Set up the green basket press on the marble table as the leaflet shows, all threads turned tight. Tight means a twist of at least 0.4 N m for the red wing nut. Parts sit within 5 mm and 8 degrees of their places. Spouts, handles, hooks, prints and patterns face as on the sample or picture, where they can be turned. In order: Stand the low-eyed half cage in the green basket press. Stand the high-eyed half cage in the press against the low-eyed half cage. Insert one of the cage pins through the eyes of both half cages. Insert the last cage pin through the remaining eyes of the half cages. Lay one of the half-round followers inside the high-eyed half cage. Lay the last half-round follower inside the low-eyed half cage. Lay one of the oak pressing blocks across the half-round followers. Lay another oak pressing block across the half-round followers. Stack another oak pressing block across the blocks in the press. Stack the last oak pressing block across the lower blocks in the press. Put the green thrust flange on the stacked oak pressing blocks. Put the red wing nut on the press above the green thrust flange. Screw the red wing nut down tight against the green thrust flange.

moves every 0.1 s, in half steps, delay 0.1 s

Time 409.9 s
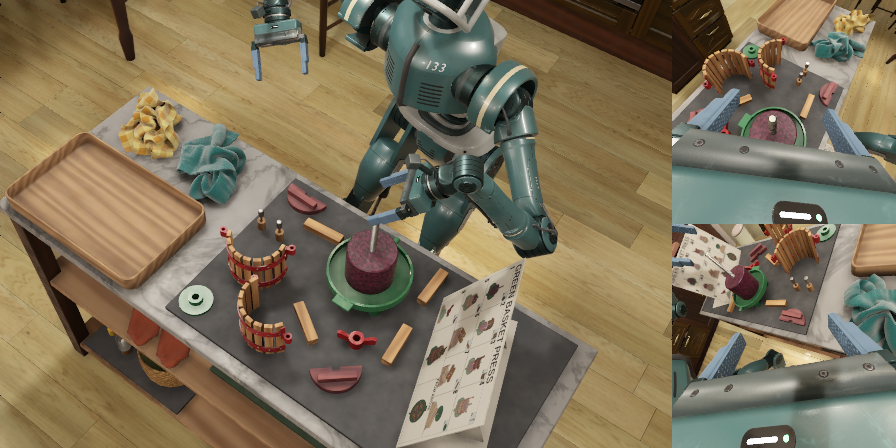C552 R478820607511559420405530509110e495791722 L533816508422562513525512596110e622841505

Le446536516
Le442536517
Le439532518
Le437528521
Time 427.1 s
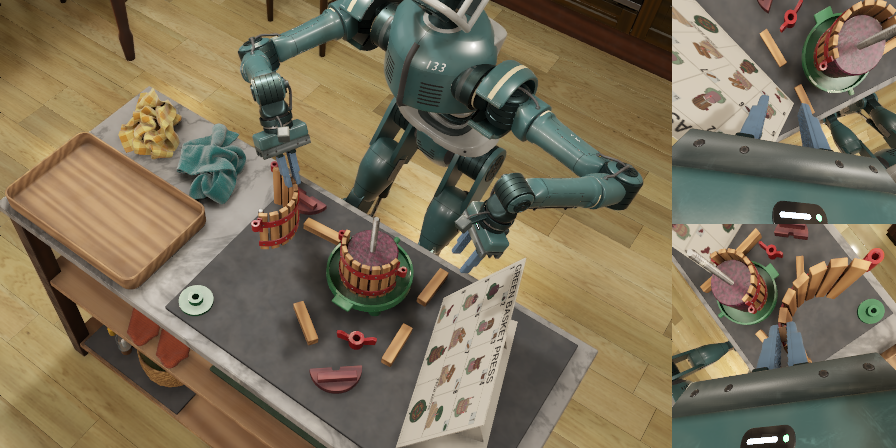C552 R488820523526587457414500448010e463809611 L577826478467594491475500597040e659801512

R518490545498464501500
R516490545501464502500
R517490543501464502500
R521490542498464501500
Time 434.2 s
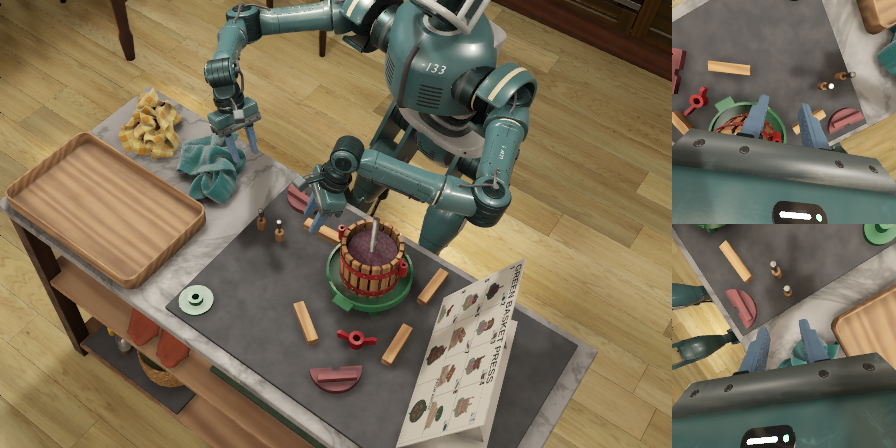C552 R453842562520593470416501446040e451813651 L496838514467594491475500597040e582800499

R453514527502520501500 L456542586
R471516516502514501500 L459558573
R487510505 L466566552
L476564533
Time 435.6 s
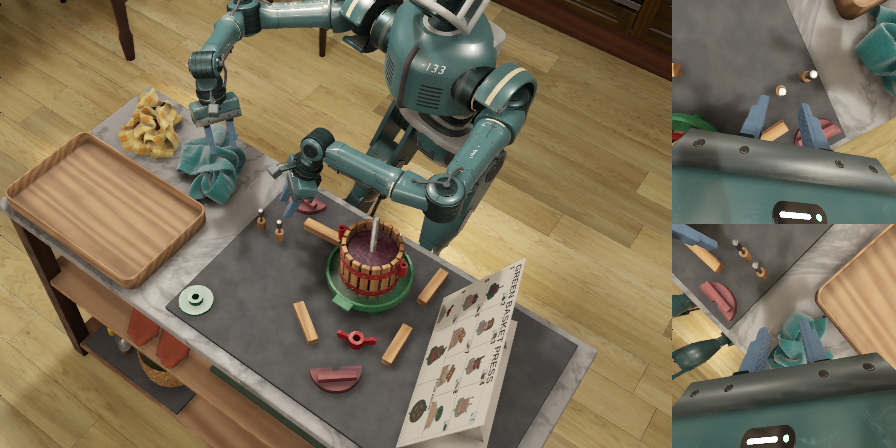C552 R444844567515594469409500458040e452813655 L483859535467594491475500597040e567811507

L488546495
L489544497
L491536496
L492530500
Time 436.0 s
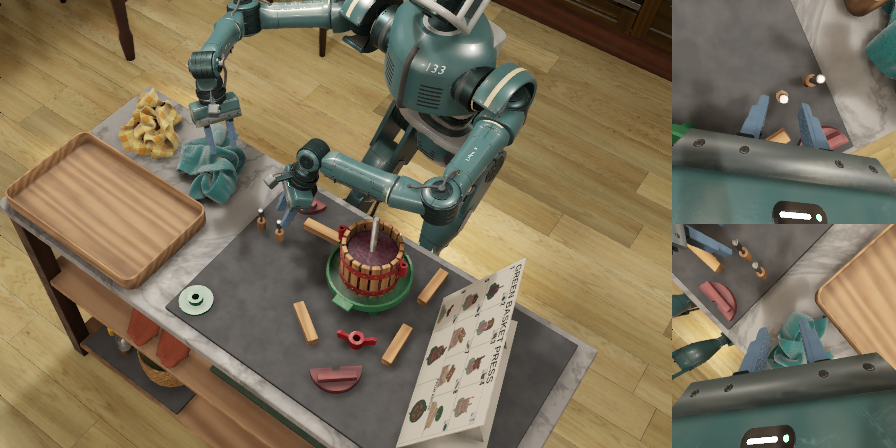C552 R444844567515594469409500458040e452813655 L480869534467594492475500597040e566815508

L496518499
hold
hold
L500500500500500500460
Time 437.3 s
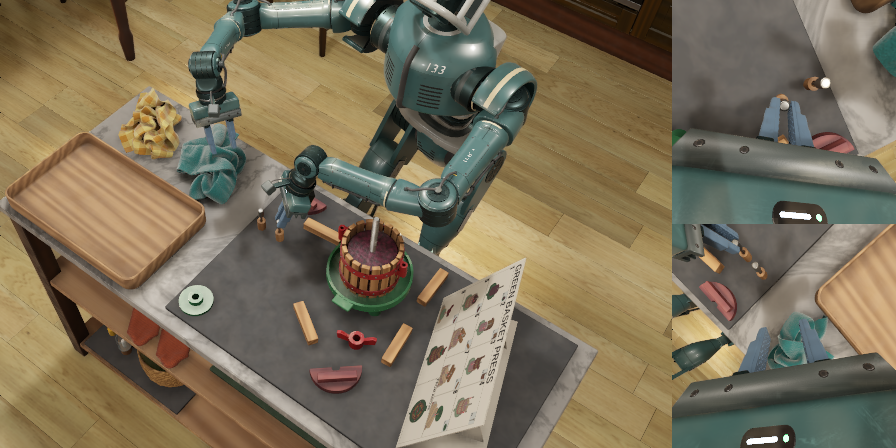C552 R444844567515594469409500458040e452813655 L479872534467594492475500597012e566817509

L502446499
R501500498 L502436499
R510508489 L503422497
R522516480 L505410497
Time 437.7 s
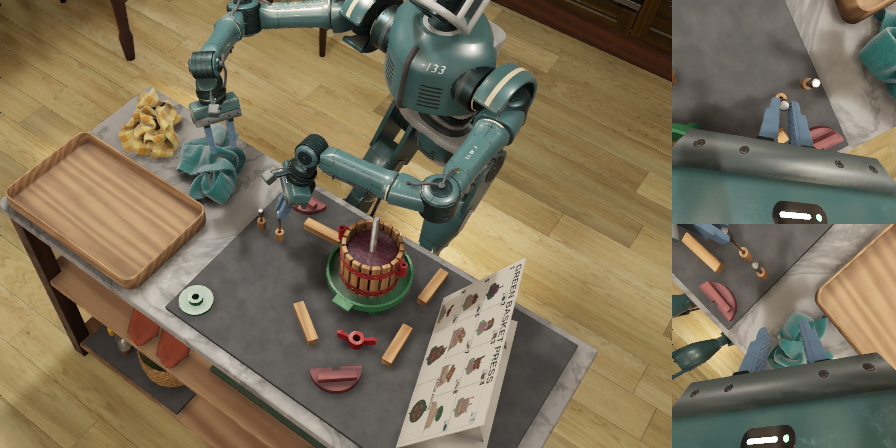C552 R444844567515594469409500458040e452813655 L480861534467594491475500597012e566811508

R536528464 L507402496500502500500
R547540451 L507400494
R556548444 L511400487
R556546444 L519404478500502500500
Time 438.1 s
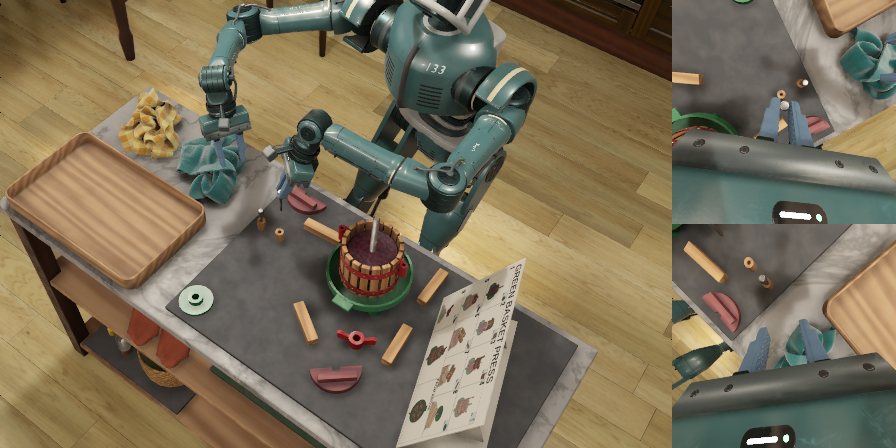C552 R453852558515594469409500458040e452817646 L481837532466594492476500597012e567798507

R549540450 L533416460
R541534458 L544434445499502498500
R531526469 L553456433
R520518480 L561476424502502499500
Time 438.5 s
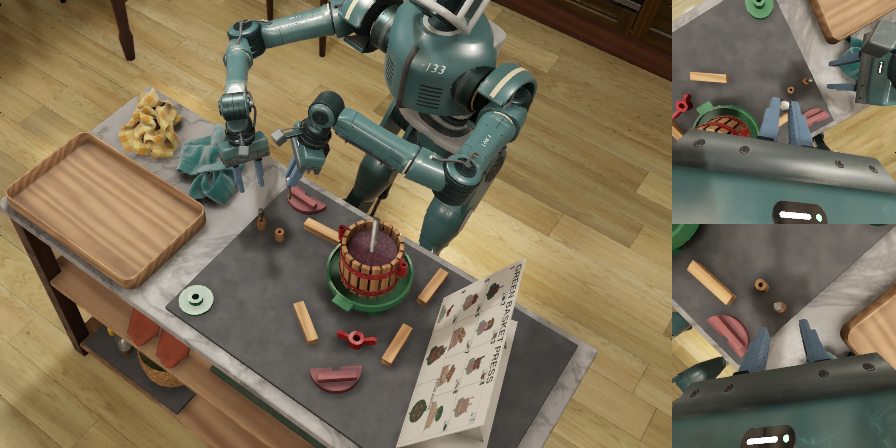C552 R463860548515594469409500458040e454821638 L489820523467594492478500598012e576792503

R510508491 L567490423
L572498426500502500500
L578502434
R500500500500502500500 L584502443499502498500
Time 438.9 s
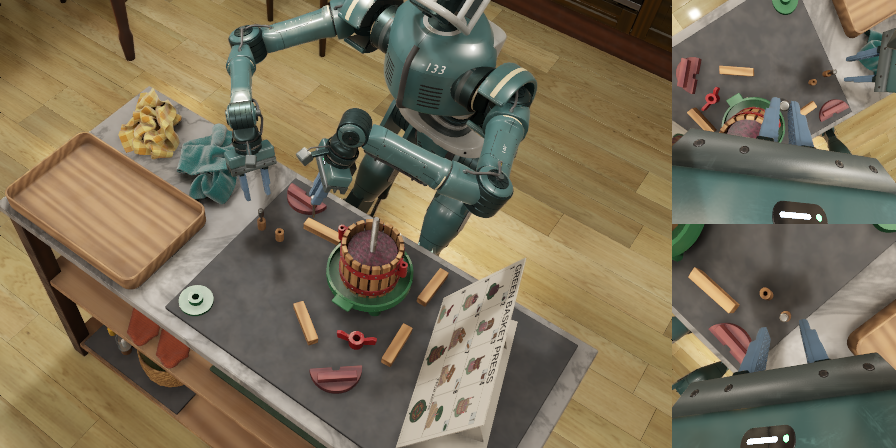C552 R465862546514594469409500458040e454821637 L505818506466594493479500598012e594795496

L591500452
L595500461500502500500
L598502470500502500500
L600504478499502498500
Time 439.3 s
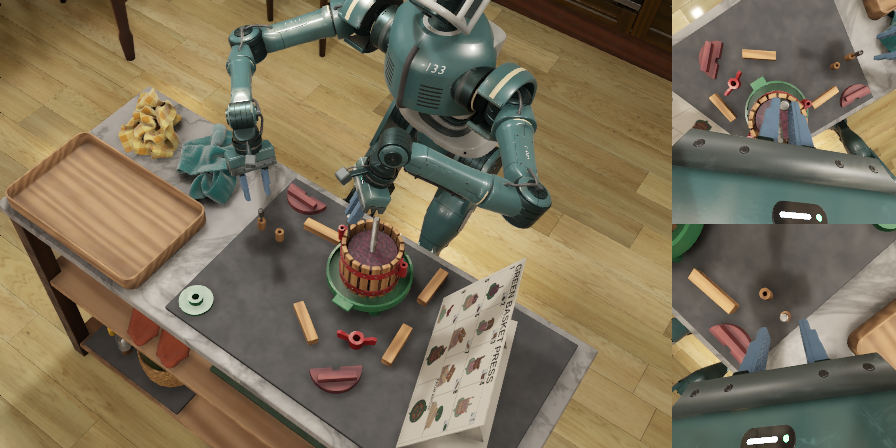C552 R465862546514594469409500459040e454821637 L525818497466594493481500598012e615798495

L598514481499502498500e599508514
L592524482502502499500
L574536483502502499500
L552546486
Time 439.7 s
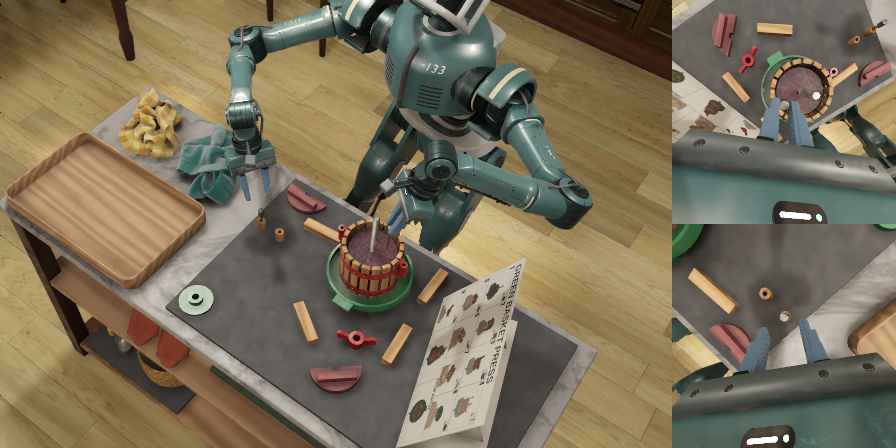C552 R465862546514594469409500459040e454822637 L544821493466594494482500598012e631800497

L529544490499502498500
L513532495
L505516497
hold
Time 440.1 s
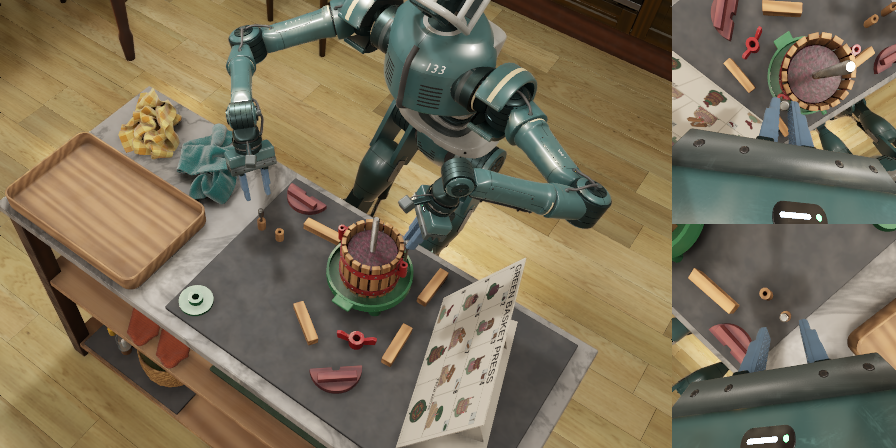C552 R465862546514594469409500459040e454822637 L552831491466594494484500599012e641803501

L500500500
hold
L500502500
L499510502
L497518505502500501500
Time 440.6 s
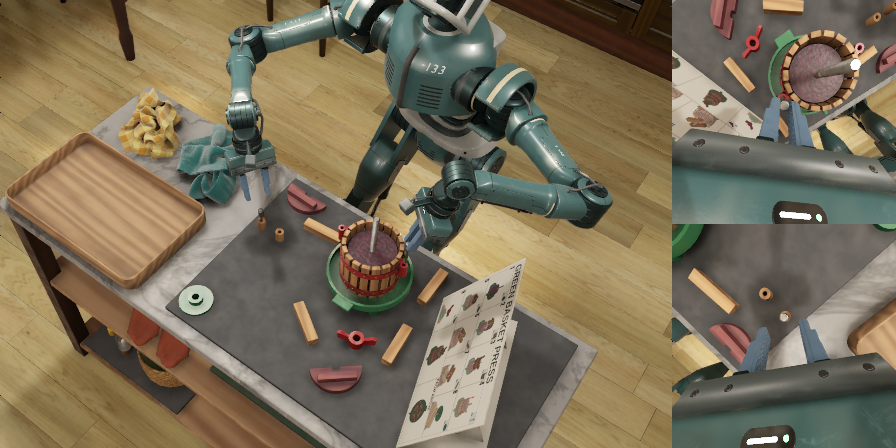C552 R465862546514594469409500459040e454822637 L552831491466594494484500599012e641803501

L499518502
L500514500
L500514500
L500516500
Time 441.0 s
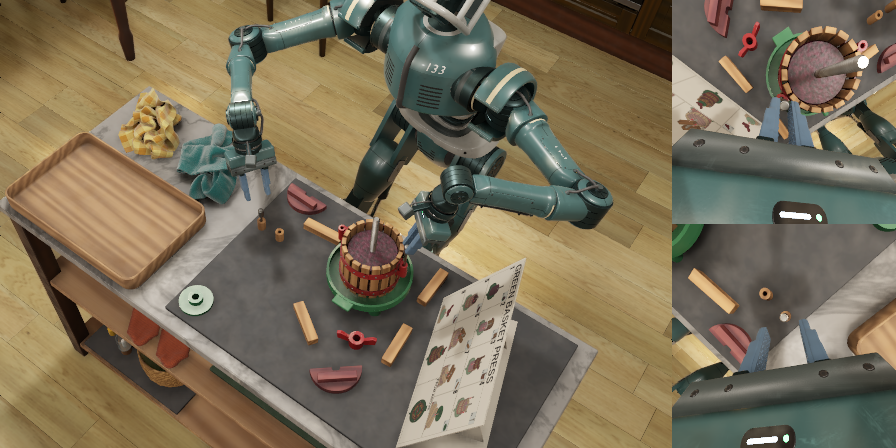C552 R465862546514594469409500459040e454822637 L552835491466594496484499599012e642804501

L500522500
L500530500
L500532500
L500530500
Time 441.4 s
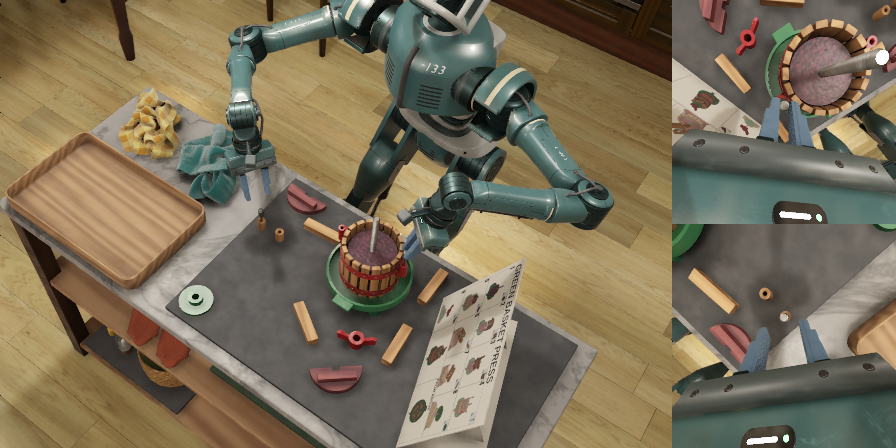C552 R465862546514594469409500459040e454822637 L552841491466594495483499599012e643806502

L501526502
L501520502
L500516500
L500514500
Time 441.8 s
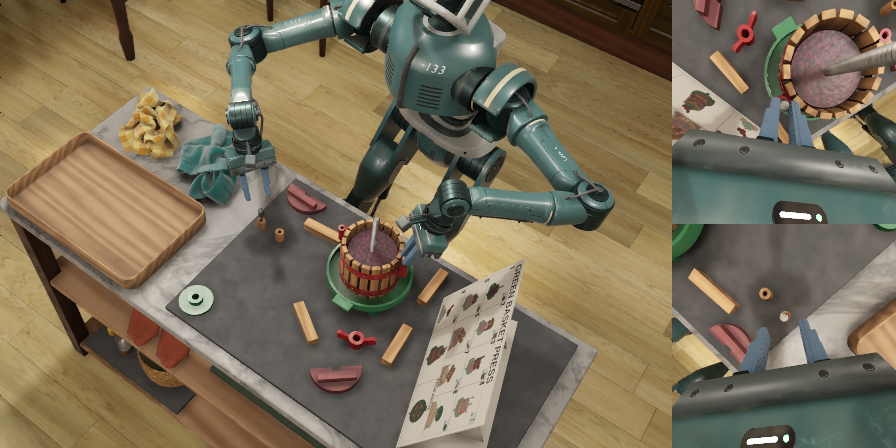C552 R465862546514594469409500459040e454822637 L552846492466594495483499599012e644807502

L500508500
hold
hold
R501518496 L500502500500500500510
R504538493
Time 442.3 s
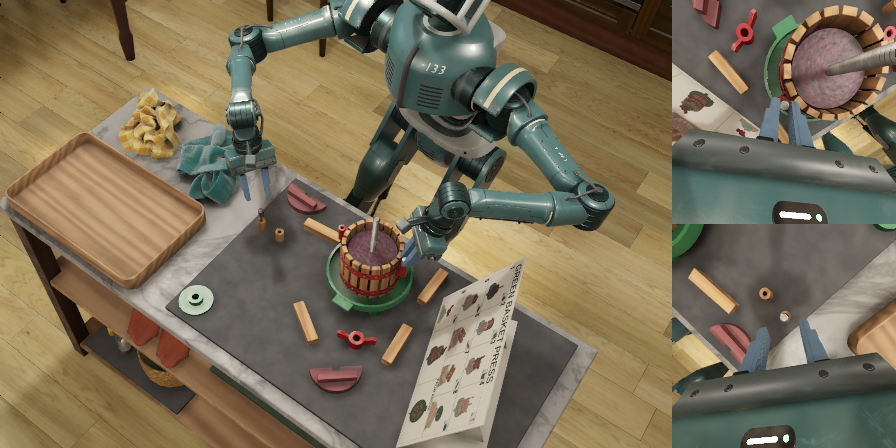C552 R465862546514594469409500459040e454822637 L552847492466594495483499599012e644807502

R506546490
R504542491
R502536493
R502528493 L500498500
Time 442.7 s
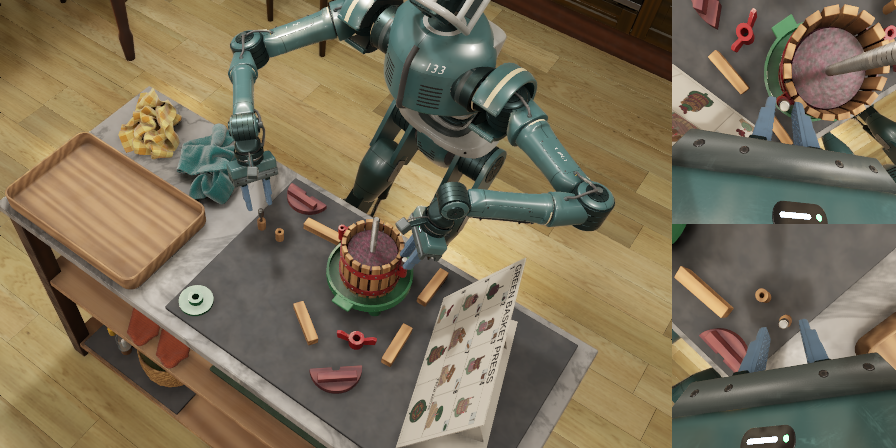C552 R466872544514594469409500459040e456826636 L552847492466594495483499599022e644807502

R503518495 L500486500
R501506498498500501460 L502472499
L502468499
R498498501500500500500 L502474499
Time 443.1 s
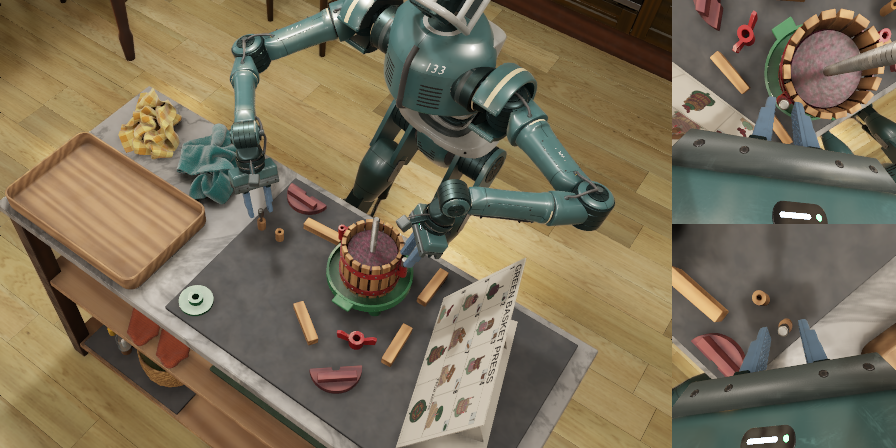C552 R467875543514594468409500459029e456827636 L552843491466594495483499599022e643806502

L502486501
R500500500 L500496500
hold
hold
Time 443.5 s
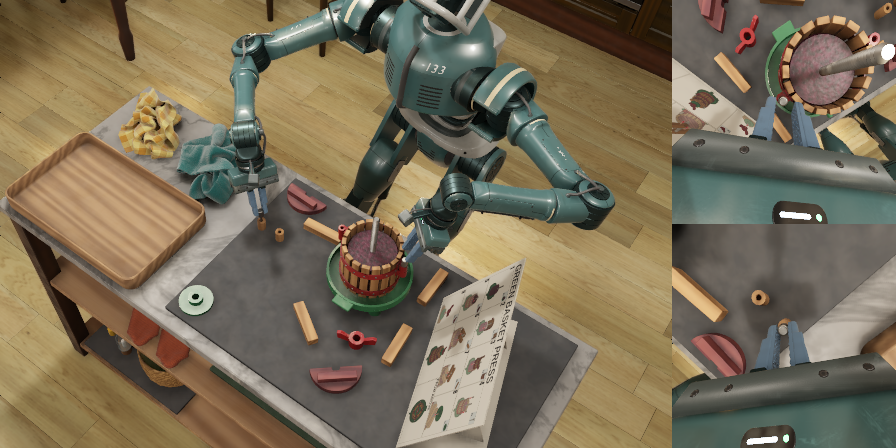C552 R467875543514594469409500459013e456827635 L552841492466594495483499599022e643806502

R500480500 L497486488500500500520
R500458500 L492472471
R502442499500498500500 L482474441498502501500
R504434499500494500500 L475486413499502502500e465494484
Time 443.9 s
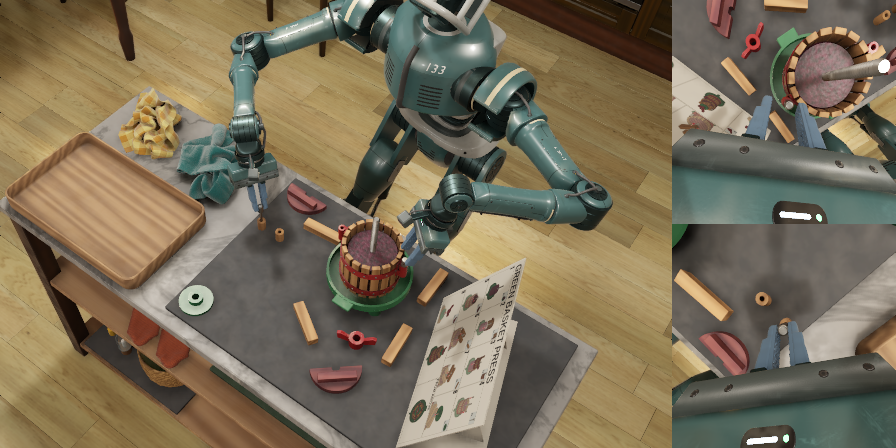C552 R467867543514594469409500458013e456824635 L550837484465594495484499599041e640805500

R507420496500488500500 L474494399499502502500e458496482
R517408494500484500500 L473498395499502502500e447500481
R537412482500480500500 L470500394499502502500e439502481
R558424468500476500500 L470502394e433496482
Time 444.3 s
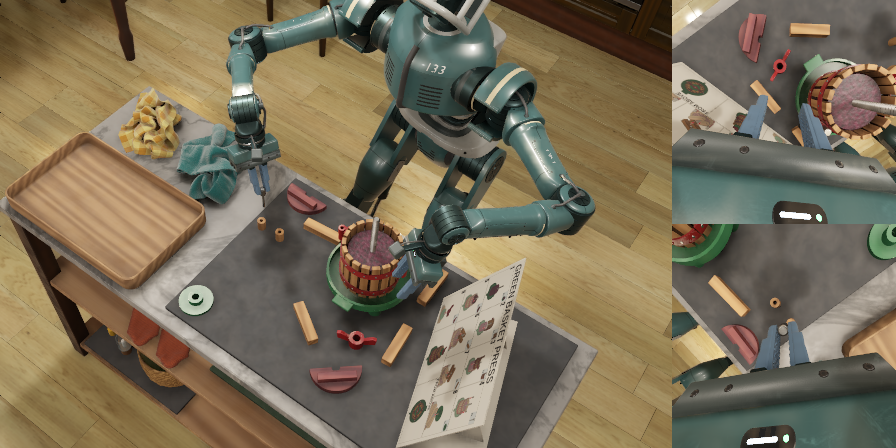C552 R469850542517594470413500450013e455818632 L545835465464593496486499599042e632805497

R576442458502476499500 L472506394499502502500
R585456453500476500500 L473512395
R583470454500478500500 L475528405497502503500
R580476456500482500500 L476544417497502503500
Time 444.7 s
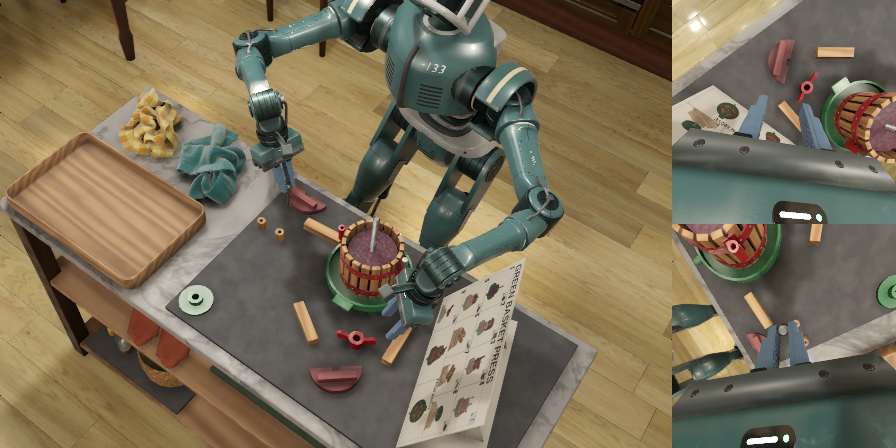C552 R487838533522594474424500435013e459810619 L539837442462592496487499599042e615804494

R583478454500482500500 L483558434
R589478452500480500500 L488568455499500502500
R583482455500480500500 L493562473
R574486460498484499500 L496546486496502501500
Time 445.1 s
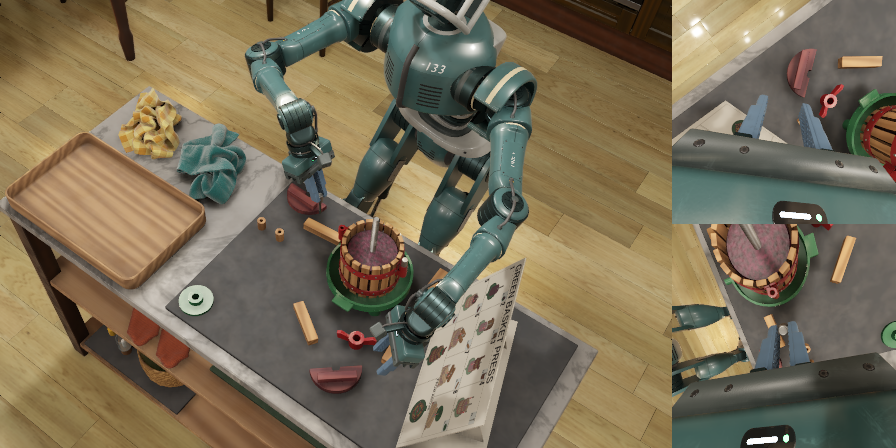C552 R507833521526594479436500423013e471805601 L536851429460591496488499599042e595807495

R556494469498488499500 L498526494
R538504480500490500500 L499510498
R520506489
L500500500
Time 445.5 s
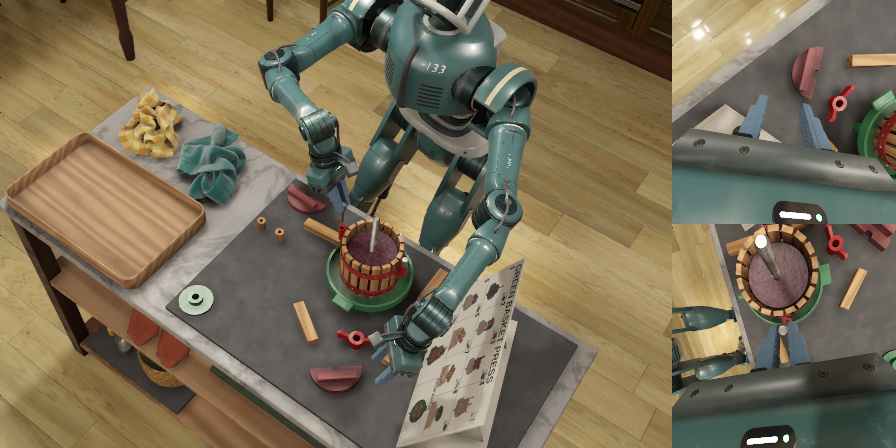C552 R516833516528594481442500419013e477804595 L535855428459591495489500599042e595808496

hold
hold
R498508501
R496518501
R497520503
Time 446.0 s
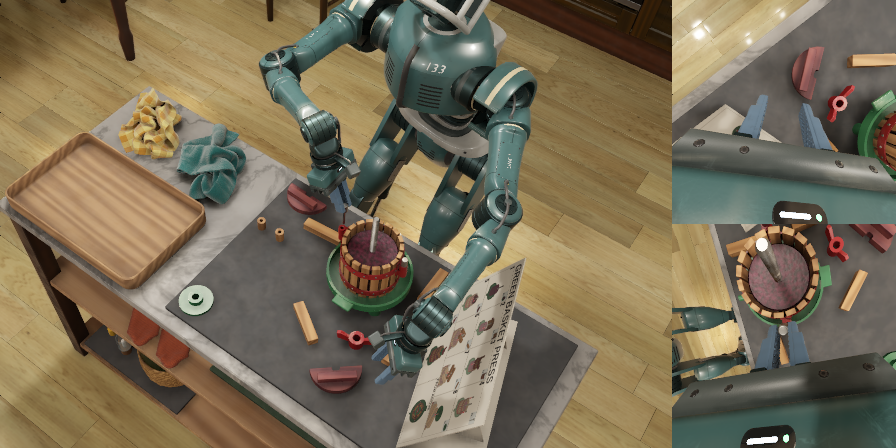C552 R516834516528594480442500419013e477805595 L535855428460591495489500599042e595809496

R499516502
R498514501
R498516499
R500524500
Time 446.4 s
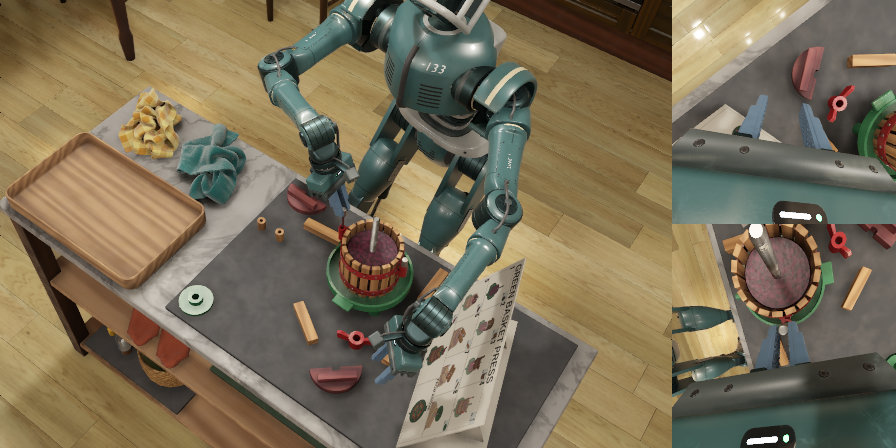C552 R516838517528594480442500419013e476807595 L535855428460591495489500599042e595808496

R500530500
R500532500
R500530500
R500528500
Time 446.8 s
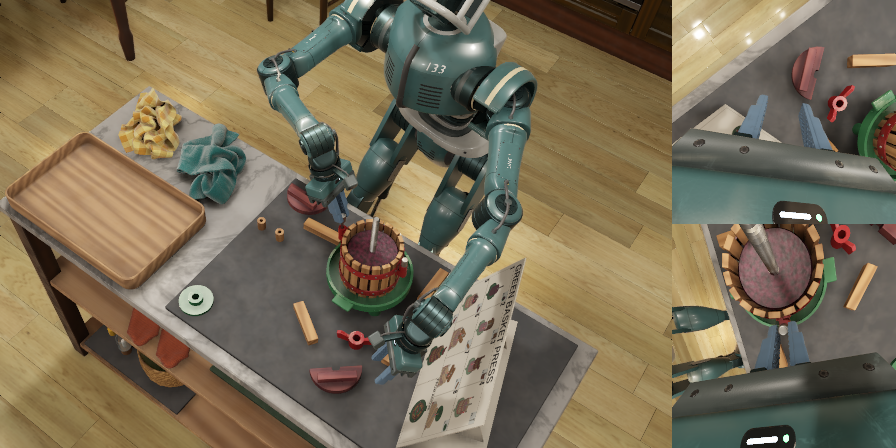C552 R516845516528594480442500419013e476811596 L535855428460591495489500599042e595808496

R500522500
R500516500
R500512500
hold
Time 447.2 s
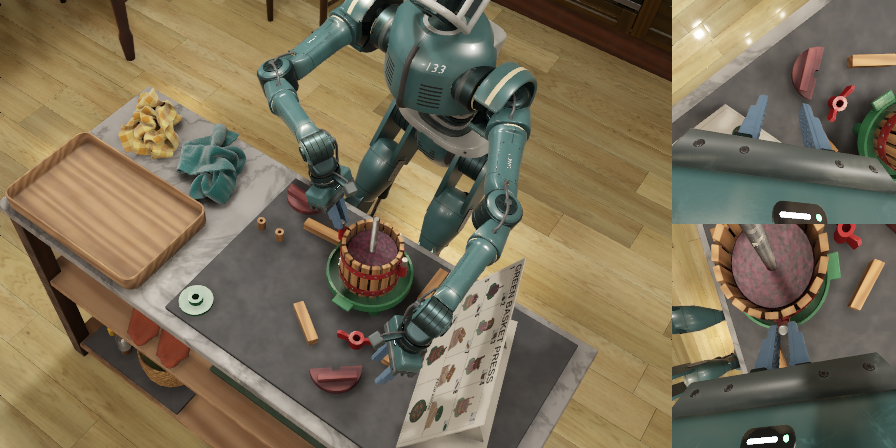C552 R516849516528594480442500419013e476813597 L535855428460591495489500599042e595808496

R500502500
hold
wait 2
Le496512501
hold
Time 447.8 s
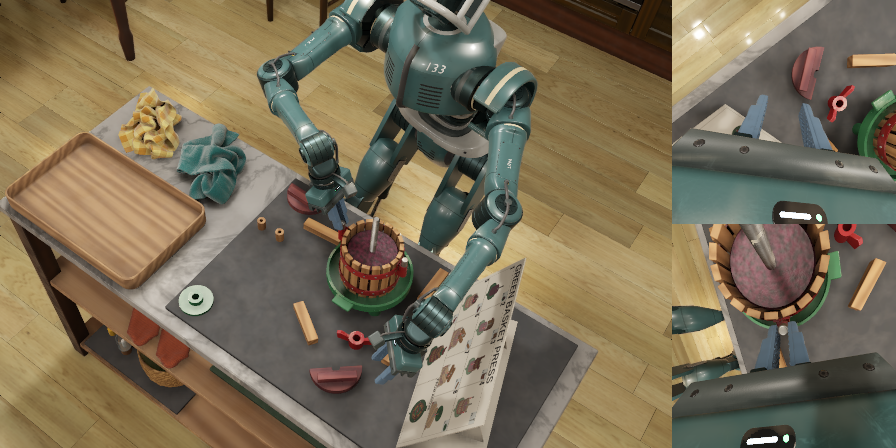C552 R516849516528594480442500419013e476813597 L535855428459591495489501599042e594809496

L500502500e494514502
Le490518503
L499502502502500499500
Le486510504
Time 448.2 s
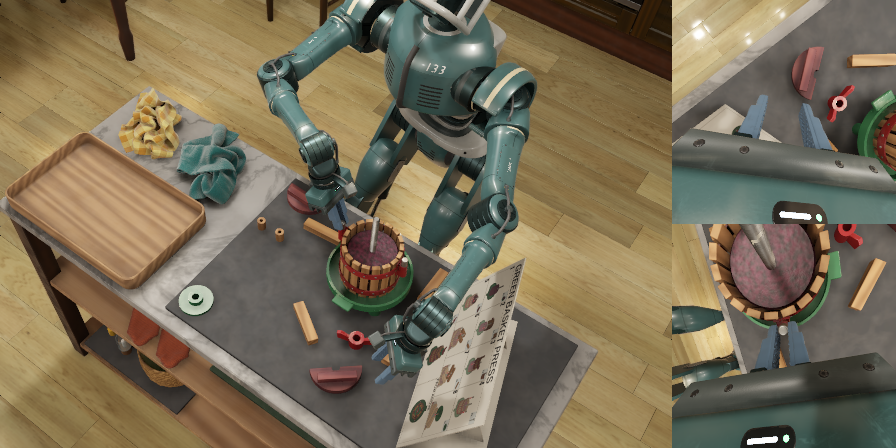C552 R516849516528594480442500419013e476813597 L535855428460591496489500599042e593812496

hold
L500502500e491516506
Le487516505
Le487514507
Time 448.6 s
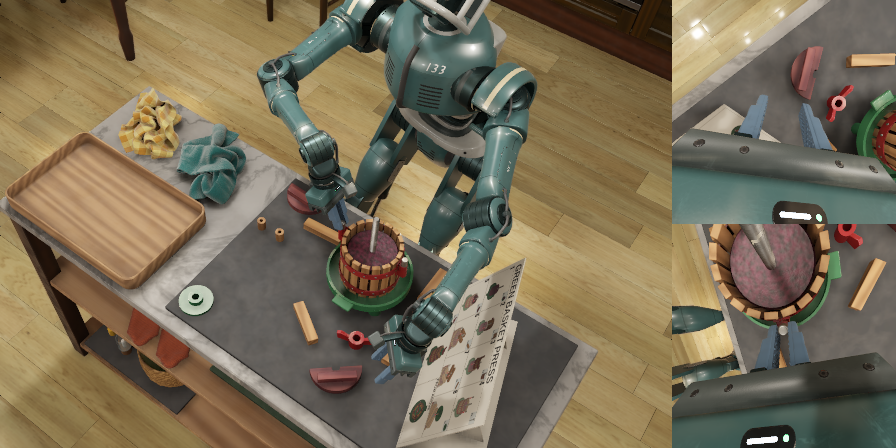C552 R516849516528594480442500419013e476813597 L535855428460591496489500599042e591814497

hold
Le485508506
L500500500
hold
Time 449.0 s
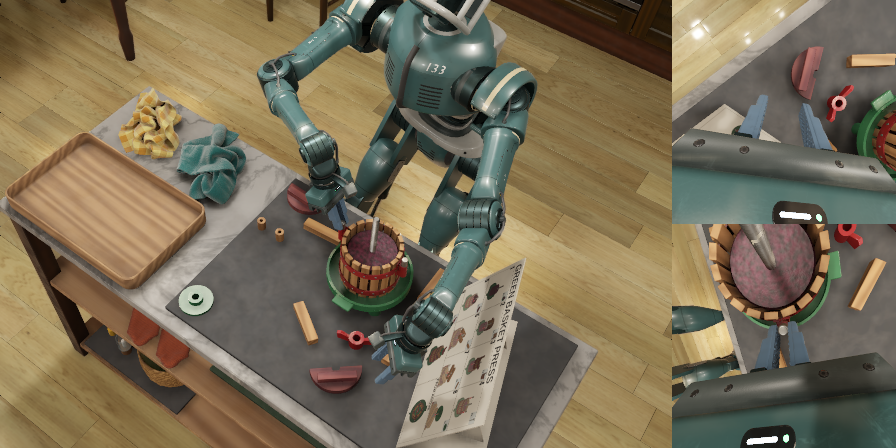C552 R516849516528594480442500419013e476813597 L535854428459591496489500599042e588817498

hold
hold
R500502500500500500510
hold
hold
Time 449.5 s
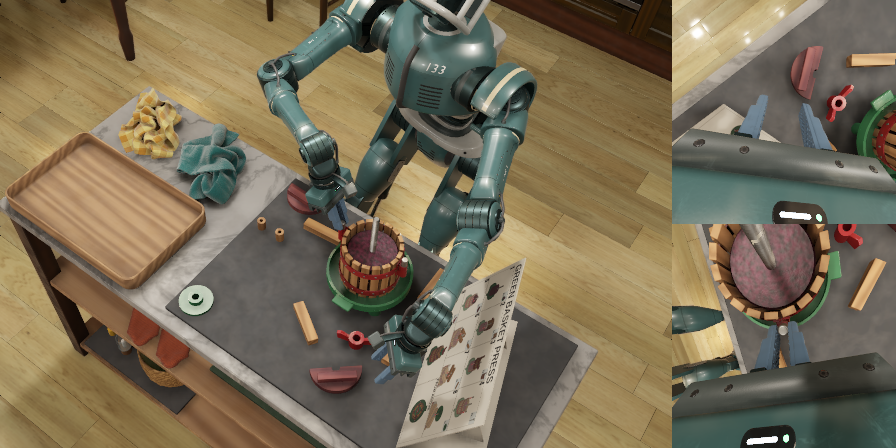C552 R516850516528594480442500419022e476813597 L535855428460591495489500599042e588817498

hold
R500496500 L498502501
R498482501 L493510506
R495466503500500500520 L486520516
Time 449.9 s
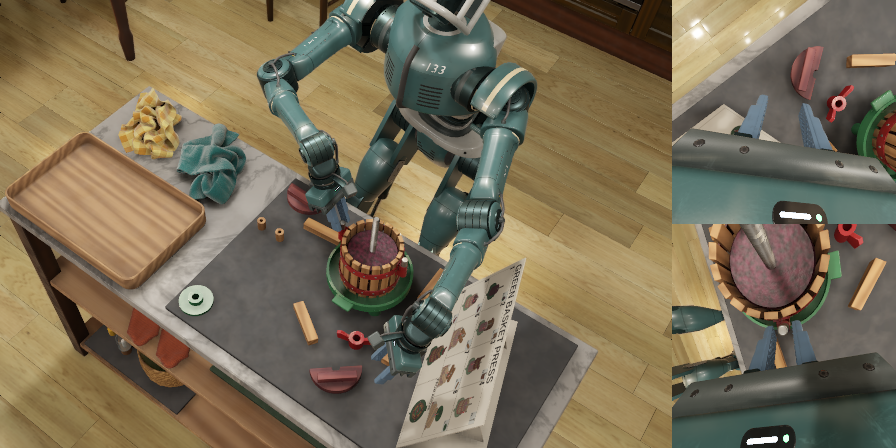C552 R516848516528594480442500419023e476812597 L535856429460591495489500599042e588818498

R472480520 L476534525
R443506536499500498500 L467546533e496554516
R423528547497502497500 L465548534e494552518
R419538554 L469542531501498502500e498544515
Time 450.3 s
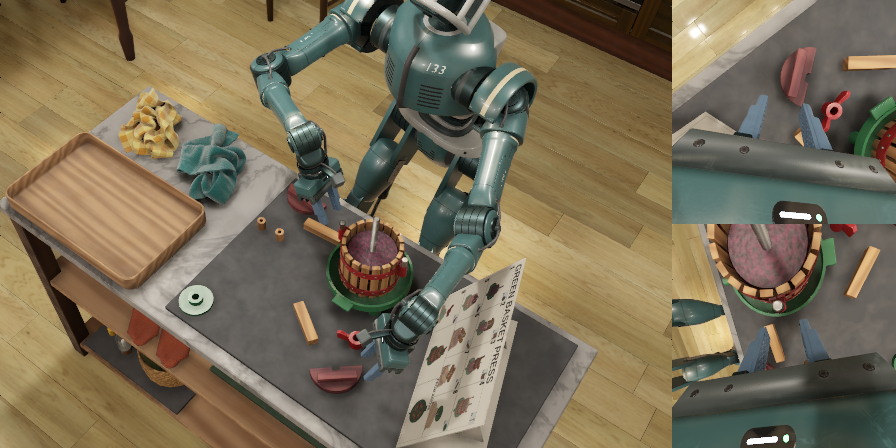C552 R505848523529593479441500419043e468814605 L528864435460591495489500599042e588829501

R425542563499502498500 L479532522
R433544569499502496500 L486522516
R444546579 L492512508
R457544588498502499500
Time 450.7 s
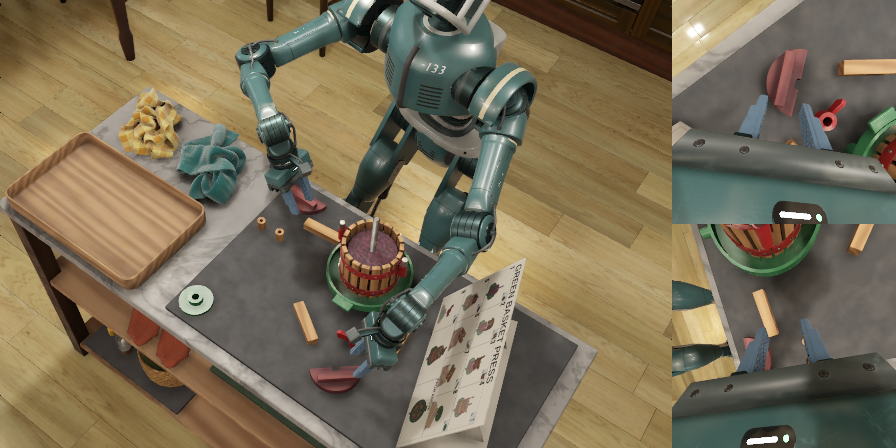C552 R490858539530593477440500420043e459821624 L525870439459591495488500599042e587834503

R470542592498502499500
R481542594499502496500
R490538587
R493532576499502498500
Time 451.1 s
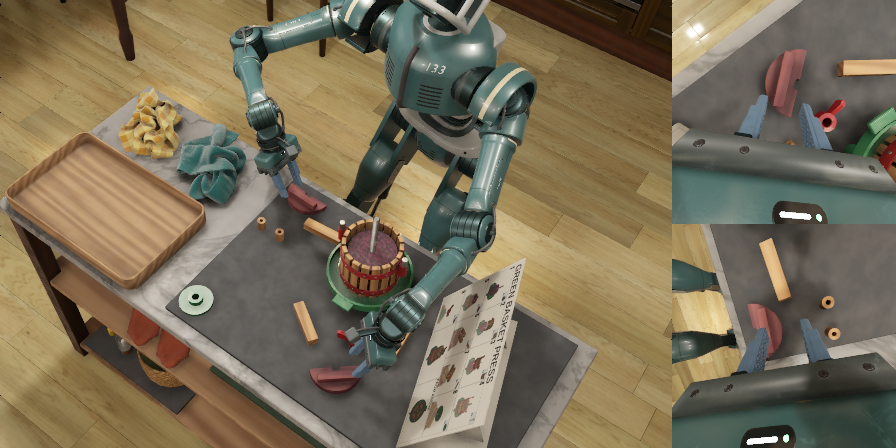C552 R485867559532592475439500421043e454826646 L525870439459591495488500599042e587834503

R496524557
R497516538
R499508519 L500500500
hold
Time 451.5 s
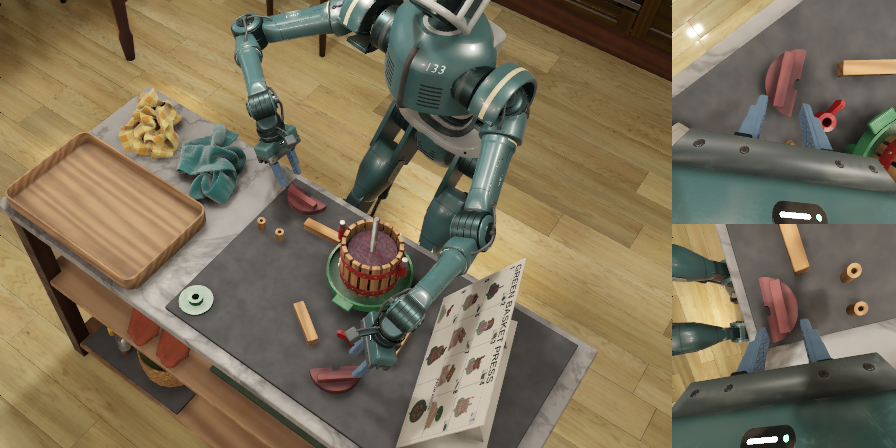C552 R485871568532591475438500421043e454827656 L525870439459591495488500599042e587834503

hold
hold
L493518496500502500500
L488534493
L484540494499502498500
